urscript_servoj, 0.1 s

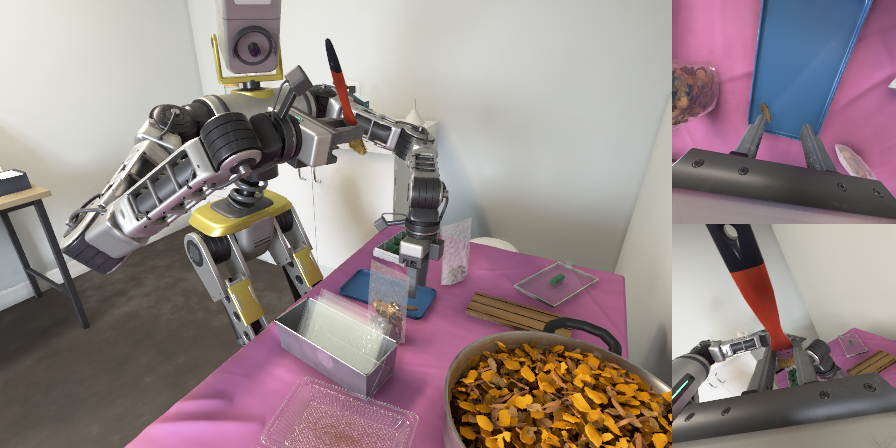R joints 53 50 -28 102 135 -63 -34, 443 -120 398, 6 100 -7, 97 -7 -25, 25. L joints 71 14 -83 73 74 -83 -112, 499 30 44, 1 -7 -100, -18 98 -7, 48. Torso joints 352. Base. Camera 845 -591 520, -62 66 -42, 74 67 -4
servoj([0.9190, 0.8789, -0.4918, 1.7872, 2.3509, -1.0946, -0.5971]) # right
rq_move(197) # right
servoj([1.2451, 0.2529, -1.4483, 1.2770, 1.2860, -1.4529, -1.9514]) # left
rq_move(143) # left
set_torso([0.352])
set_base([0.000, 0.000, 0.0000])

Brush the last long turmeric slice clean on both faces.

rq_move(220) # right
servoj([1.2535, 0.1978, -1.4399, 1.2300, 1.2754, -1.4861, -1.7943]) # left
rq_move(198) # left
set_base([0.000, 0.000, -0.0002])
